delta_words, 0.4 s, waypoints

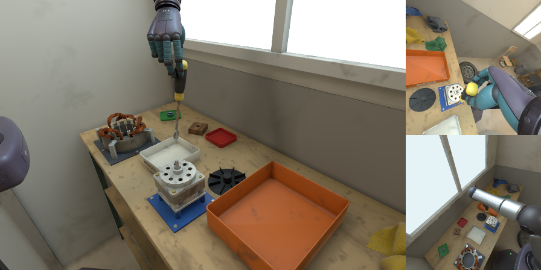R -67 146 564, 5 100 2, -7 2 -100, 25, tips 16 27 125, 23 68 125, 4 66 126, -10 40 65, -22 39 59. Base. Camera 1360, -3 51 86, 100 5 0

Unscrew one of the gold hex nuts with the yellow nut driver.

R left 19 away 1 tipnear 1 cw 19 tipleft 3 close 14t504521494i498485496m500499500r500500500l500500499 B500500500
